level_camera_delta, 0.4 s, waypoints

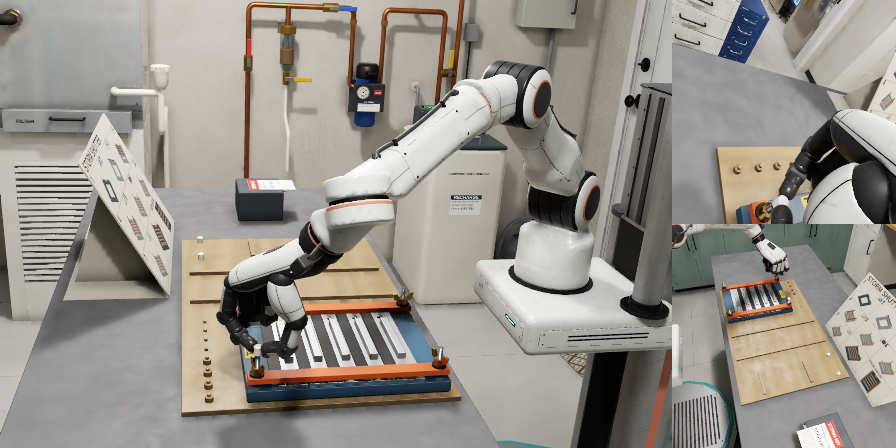R -81 567 1002, 0 100 0, -87 -1 49, 0, tips 25 51 154, 26 80 156, 9 64 89, -14 61 79, -31 60 72. Base. Camera 645, 2 34 94, 100 -5 0

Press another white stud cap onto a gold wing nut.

R498506503500500500500t501504498i501496498m500500500r500500500l501500501 B500500500
